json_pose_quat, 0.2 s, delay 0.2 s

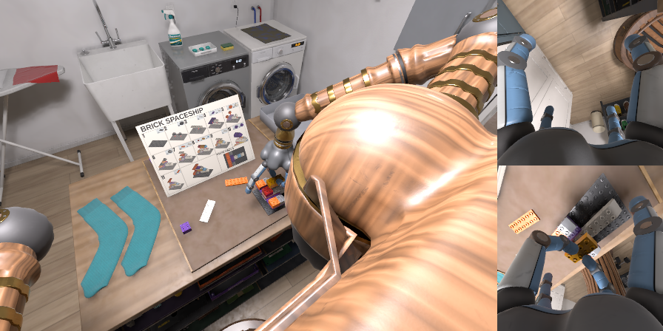R 355 -538 981, 2 4 -100, -93 37 0, 17, tips 0 -18 164, 116 0 177, 0 19 163, -115 0 177. L 554 476 1068, 0 0 -100, 0 -100 0, 195, tips 0 110 179, 110 0 179, 0 -110 179, -110 0 179. Base. Head -50 48. Camera 85 -63 1665, 43 -50 -75, -76 -65 0
{"right": {"position": [0.355, -0.538, 0.981], "rotation": [0.018, -0.562, 0.827, 0.010], "gripper": 0.017, "thumb": [0.000, -0.018, 0.164], "index": [0.116, 0.000, 0.177], "middle": [0.000, 0.019, 0.163], "ring": [-0.115, 0.000, 0.177]}, "left": {"position": [0.554, 0.476, 1.068], "rotation": [0.000, -1.000, 0.000, 0.001], "gripper": 0.195, "thumb": [0.000, 0.110, 0.179], "index": [0.110, 0.000, 0.179], "middle": [0.000, -0.110, 0.179], "ring": [-0.110, 0.000, 0.179]}, "base": [0.000, 0.000, 0.000], "head": [-0.866, 0.844]}

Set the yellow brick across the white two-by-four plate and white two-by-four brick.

{"right": {"position": [0.345, -0.551, 0.954], "rotation": [0.017, -0.570, 0.821, 0.010], "gripper": 0.002, "thumb": [0.000, -0.003, 0.152], "middle": [0.000, -0.003, 0.146], "ring": [-0.116, 0.000, 0.177]}, "left": {"position": [0.555, 0.475, 1.067]}}
